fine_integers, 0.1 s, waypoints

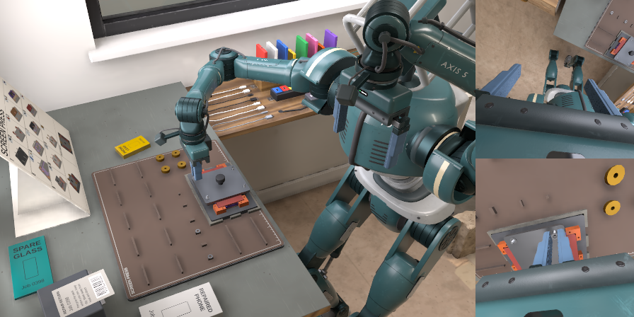R 436 -294 69, 0 0 -100, -18 -98 0, 11. L 347 177 436, 0 0 -100, 0 -100 0, 110. Base. Camera 879 600 936, -42 -65 -64, -83 55 -2
43559,-29445,6893,-31252,2851,42,1127,34741,17687,43616,31405,23,3,11000,0,0,0

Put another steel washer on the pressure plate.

43631,-29500,6156,-31284,2939,96,919,34761,17694,43598,31408,22,3,11000,-36,7,-2
